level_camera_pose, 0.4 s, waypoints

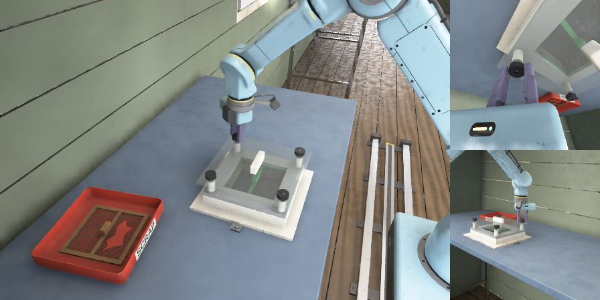R 38 485 739, 0 100 -1, 46 -1 -89, 26. Base. Camera 585, 0 58 81, 100 0 0
R510621435500600499546499411026 B500500500

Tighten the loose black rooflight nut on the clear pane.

R506621435500600499454499411000
